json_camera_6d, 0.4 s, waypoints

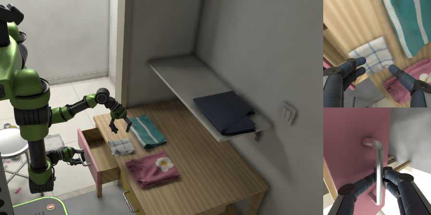R -458 298 2005, 56 32 76, -61 78 11, 0, tips 0 -2 142, 12 2 144, -12 2 145. L -225 127 1938, 9 84 53, 99 0 -16, 46, tips 0 32 145, 12 -31 147, -12 -31 147. Base. Camera 2104, 10 -81 -58
{"right": {"position": [-0.458, 0.298, 2.005], "rotation": [0.562, 0.530, -0.634, -0.611, 0.784, 0.114], "gripper": 0.000, "thumb": [0.000, -0.002, 0.142], "index": [0.012, 0.002, 0.144], "middle": [-0.012, 0.002, 0.145]}, "left": {"position": [-0.225, 0.127, 1.938], "rotation": [0.130, -0.539, 0.832, 0.988, -0.003, -0.156], "gripper": 0.046, "thumb": [0.000, 0.032, 0.145], "index": [0.012, -0.031, 0.147], "middle": [-0.012, -0.031, 0.147]}, "base": [0.000, 0.000, 0.000]}

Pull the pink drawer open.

{"right": {"position": [-0.550, 0.319, 1.962], "rotation": [0.579, 0.523, -0.625, -0.671, 0.742, 0.000], "gripper": 0.000, "thumb": [0.000, 0.013, 0.133], "index": [0.012, -0.011, 0.137], "middle": [-0.012, -0.011, 0.138]}, "left": {"position": [-0.225, 0.127, 1.938], "rotation": [0.130, -0.539, 0.832, 0.988, -0.004, -0.156], "gripper": 0.046, "thumb": [0.000, 0.033, 0.145], "index": [0.012, -0.030, 0.147], "middle": [-0.012, -0.030, 0.147]}, "base": [0.000, 0.000, 0.000]}
